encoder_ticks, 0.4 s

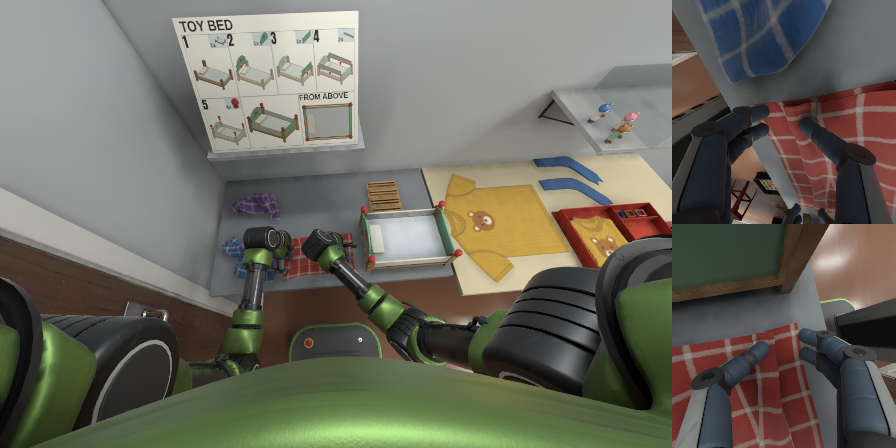R joints -41 2 89 -35 -86 -142, 391 -64 27, -25 -40 -88, -97 13 22, 32, tips 0 -25 145, 12 24 147, -12 24 147. L joints -5 -10 104 14 -71 165, 401 161 28, -27 -4 -96, 90 -36 -24, 32, tips 0 25 146, 12 -24 146, -12 -24 147. Torso joints 667. Base. Camera 97 -3 894, 47 -3 -88, -6 -100 0
1586,2068,3057,1645,1066,430,32,0,-25,145,12,24,147,-12,24,147,1996,1937,3231,2210,1240,3924,32,0,25,146,12,-24,146,-12,-24,147,667,0,0,2048

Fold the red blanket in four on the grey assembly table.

1575,2056,3070,1645,1059,437,32,0,-26,146,12,24,146,-12,24,147,1995,1918,3246,2210,1242,3924,32,0,25,146,12,-25,147,-12,-24,146,667,0,0,2048
